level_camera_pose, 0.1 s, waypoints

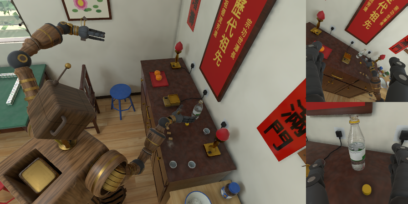R 318 1039 774, 82 19 54, 55 0 -84, 126, tips 0 -75 145, 23 74 147, 0 74 147, -23 74 147. L -310 605 1068, 96 24 11, 23 -52 -82, 126, tips 0 76 145, 23 -74 147, 0 -74 147, -23 -74 147. Camera 1191, 4 77 64, 100 -5 0
R579760444582519554555500416126t500500500i500500500m500500500r500500500 L423651517596524511523448418126t500500500i500500500m500500500r500500500

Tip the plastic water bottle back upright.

done
